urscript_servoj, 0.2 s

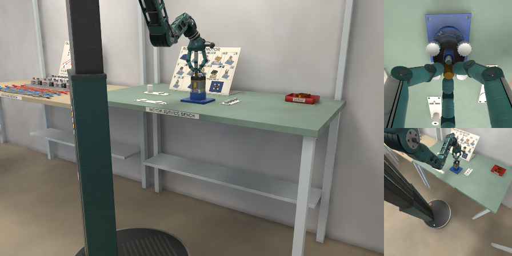R joints -48 28 84 -27 -82 -139, 452 338 1014, 0 0 -100, -100 -6 -1, 16, tips 0 -16 150, 15 9 151, -14 8 151. Torso joints 826. Base. Camera -227 -1204 1166, 38 89 -26, 92 -39 0
servoj([-0.8359, 0.4951, 1.4691, -0.4723, -1.4342, -2.4313])
rq_move(227)
set_thumb([0.000, -0.016, 0.150])
set_index([0.015, 0.009, 0.151])
set_middle([-0.014, 0.008, 0.151])
set_torso([0.826])
set_base([0.000, 0.000, 0.0000])

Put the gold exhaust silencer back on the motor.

servoj([-0.8357, 0.5003, 1.4947, -0.4701, -1.4619, -2.4458])
rq_move(228)
set_thumb([0.000, -0.017, 0.151])
set_index([0.014, 0.009, 0.150])
set_middle([-0.013, 0.008, 0.150])
set_base([0.000, 0.000, -0.0002])
